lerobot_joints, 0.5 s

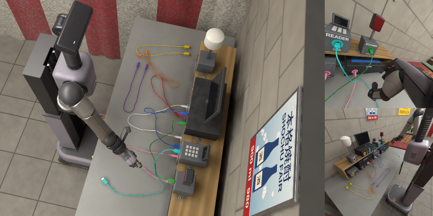R joints 170 13 -29 139 -7 25 28, 429 -323 257, 39 18 -90, 67 -72 15, 18, tips 13 19 90, 14 61 92, 5 37 63, -9 34 55. Torso joints 793. Base. Camera 524 -758 1816, -2 42 -91, 98 20 7
{"j1.pos": 169.6, "j2.pos": 12.7, "j3.pos": -28.9, "j4.pos": 139.1, "j5.pos": -7.0, "j6.pos": 25.0, "j7.pos": 27.5, "grip.pos": 22, "thumb_x.pos": 13.4, "thumb_y.pos": 18.6, "thumb_z.pos": 90.2, "index_x.pos": 13.8, "index_y.pos": 60.8, "index_z.pos": 91.5, "middle_x.pos": 5.3, "middle_y.pos": 37.0, "middle_z.pos": 63.1, "ring_x.pos": -8.6, "ring_y.pos": 33.8, "ring_z.pos": 55.0, "t1.pos": 793.4, "forward.pos": 0.0, "left.pos": 0.0, "turn_left.pos": 0.0}

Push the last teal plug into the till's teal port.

{"j1.pos": 171.1, "j2.pos": 20.2, "j3.pos": -52.3, "j4.pos": 136.7, "j5.pos": -70.2, "j6.pos": 39.9, "j7.pos": 53.8, "grip.pos": 22, "thumb_x.pos": 13.5, "thumb_y.pos": 18.5, "thumb_z.pos": 90.2, "index_x.pos": 14.0, "index_y.pos": 61.1, "index_z.pos": 91.4, "middle_x.pos": 5.3, "middle_y.pos": 37.0, "middle_z.pos": 63.0, "ring_x.pos": -8.6, "ring_y.pos": 33.9, "ring_z.pos": 54.9, "t1.pos": 793.3, "forward.pos": 0.1, "left.pos": 0.0, "turn_left.pos": 0.0}
